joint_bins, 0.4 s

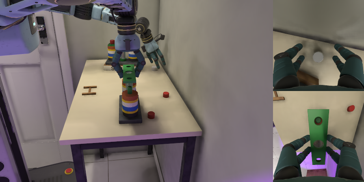R joints 116 57 -120 121 -84 76 -103, 413 -212 154, 3 0 -100, 96 -28 3, 36, tips 18 -26 131, 19 27 131, -19 26 131, -19 -26 131. L joints 77 17 -94 48 -110 55 -53, 694 149 46, 42 -2 -91, -3 -100 0, 80, tips 19 48 131, 19 -49 131, -19 -48 131, -19 49 131. Torso joints 694. Base. Camera 201 -882 424, 30 85 -44, 94 -34 0

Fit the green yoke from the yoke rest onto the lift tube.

118 126 123 127 117 119 130 49 128 128 128 128 128 128 128 128 128 128 128 128 128 128 128 128 128 128 128 183 128 128 128 128 128 128 128 128 128 128 128 128 128 128 128 128
